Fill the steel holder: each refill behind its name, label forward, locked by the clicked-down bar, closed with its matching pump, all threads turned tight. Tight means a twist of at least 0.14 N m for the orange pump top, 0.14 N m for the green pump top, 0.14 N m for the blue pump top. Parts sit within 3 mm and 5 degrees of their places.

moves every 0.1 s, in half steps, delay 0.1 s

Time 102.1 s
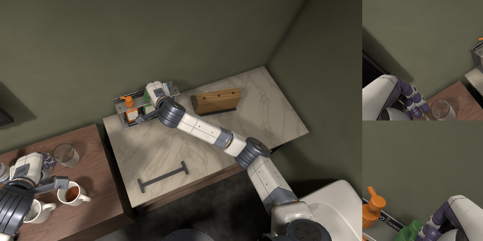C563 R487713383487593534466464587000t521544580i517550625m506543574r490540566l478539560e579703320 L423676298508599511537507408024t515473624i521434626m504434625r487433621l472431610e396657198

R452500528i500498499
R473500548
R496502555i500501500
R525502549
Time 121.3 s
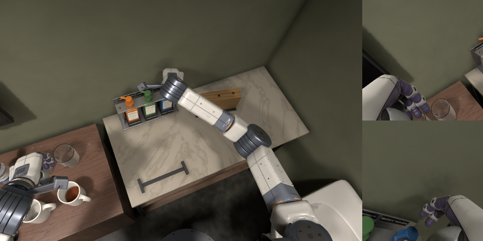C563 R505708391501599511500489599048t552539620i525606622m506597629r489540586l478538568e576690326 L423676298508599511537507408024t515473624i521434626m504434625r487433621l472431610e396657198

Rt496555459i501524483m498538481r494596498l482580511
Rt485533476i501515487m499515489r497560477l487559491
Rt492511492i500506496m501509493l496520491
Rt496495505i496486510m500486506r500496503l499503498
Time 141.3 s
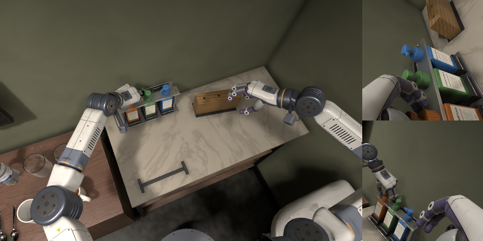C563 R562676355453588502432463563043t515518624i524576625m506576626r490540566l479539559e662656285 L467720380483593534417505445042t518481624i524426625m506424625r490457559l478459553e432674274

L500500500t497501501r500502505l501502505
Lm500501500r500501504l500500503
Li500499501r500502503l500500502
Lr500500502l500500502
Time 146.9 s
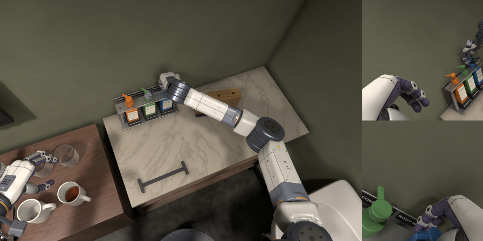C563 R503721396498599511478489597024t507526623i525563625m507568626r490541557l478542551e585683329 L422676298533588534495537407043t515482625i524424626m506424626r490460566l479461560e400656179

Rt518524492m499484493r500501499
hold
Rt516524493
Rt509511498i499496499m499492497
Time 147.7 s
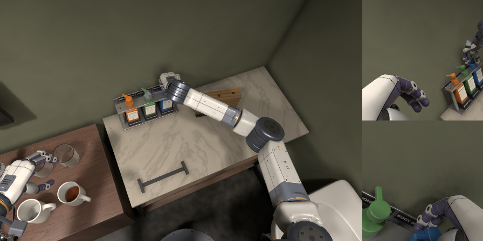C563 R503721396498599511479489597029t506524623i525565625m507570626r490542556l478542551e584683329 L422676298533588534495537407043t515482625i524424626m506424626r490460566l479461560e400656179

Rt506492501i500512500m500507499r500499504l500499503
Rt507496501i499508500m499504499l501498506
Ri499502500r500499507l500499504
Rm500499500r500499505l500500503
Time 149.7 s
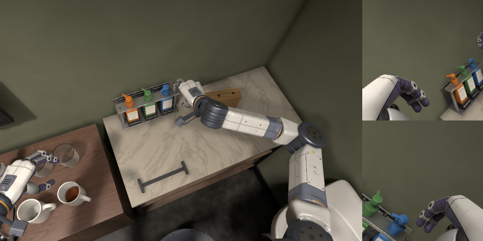C563 R518698373482592535459460582043t515518624i524576625m506576625r490540566l479539559e616680324 L423676298533588534495538407043t515482625i524424626m506424626r490460566l479461560e400656179

R527486458513486506500
R512496481
hold
hold
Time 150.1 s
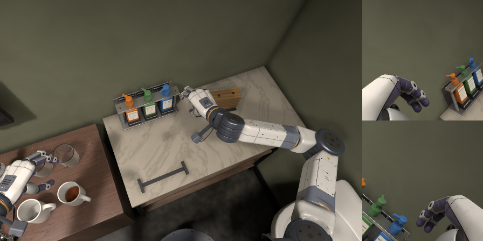C563 R523695366475588541454452575043t515518624i524576625m506576625r490540566l479539559e628679318 L423676298533588534495538407043t515482625i524424626m506424626r490460566l479461560e400656179

hold
hold
R500500500500498500500
hold
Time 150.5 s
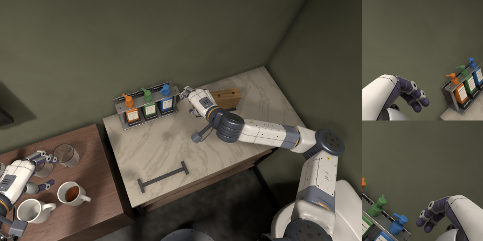C563 R523695366475588540454453575043t515518624i524576625m506576625r490540566l479539559e628679318 L423676298533588534495537407043t515482625i524424626m506424626r490460566l479461560e400656179

hold
hold
hold
hold
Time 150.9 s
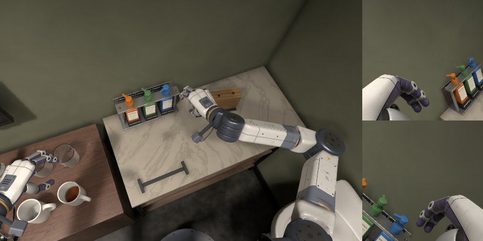C563 R523695366475588540453453575043t515518624i524576625m506576625r490540566l479539559e629678318 L423676298533588534495537407043t515482625i524424626m506424626r490460566l479461560e400656179

hold
hold
hold
hold
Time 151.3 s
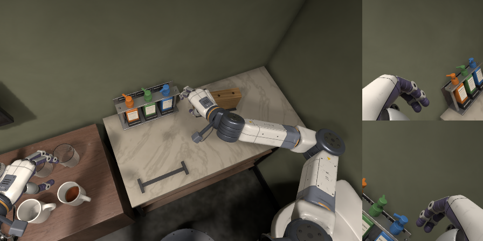C563 R523695366475588540453453575043t515518624i524576625m506576625r490540566l479539559e629678318 L423676298533588534495537407043t515482625i524424626m506424626r490460566l479461560e400656179

hold
hold
hold
hold
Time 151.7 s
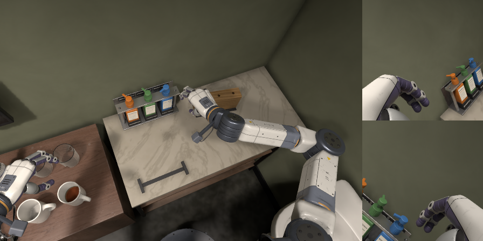C563 R523695366475588540453453575043t515518624i524576625m506576625r490540566l479539559e629678318 L423676298533588534495537407043t515482625i524424626m506424626r490460566l479461560e400656179

done
